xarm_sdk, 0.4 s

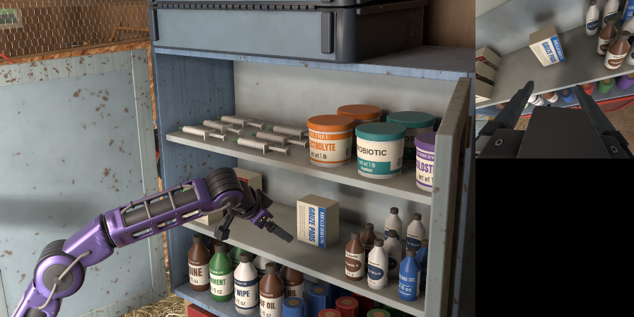R 636 -266 115, 77 11 -63, -17 -91 -37, 80. Camera -307 -1070 671, 68 66 -30, 69 -72 -4
arm.set_servo_cartesian([636.5, -265.5, 115.2, -149.4, -43.2, -32.7])
arm.set_gripper_position(850)

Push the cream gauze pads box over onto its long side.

arm.set_servo_cartesian([727.7, -288.2, 121.2, -128.1, -51.3, -54.4])
